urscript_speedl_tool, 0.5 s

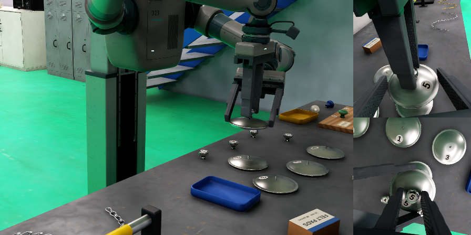R 190 276 1061, -1 100 0, -54 -1 -84, 35. L 190 297 1063, -28 50 -82, -95 0 33, 97. Camera 413, 1 27 96, 100 -4 0

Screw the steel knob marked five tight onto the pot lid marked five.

speedl(in_tool([-0.001, 0.001, 0.001, 0.00, 0.00, 0.56]), a=5) # right
rq_move(215) # right
speedl(in_tool([0.000, 0.000, 0.000, 0.00, 0.00, 0.00]), a=5) # left
rq_move(80) # left
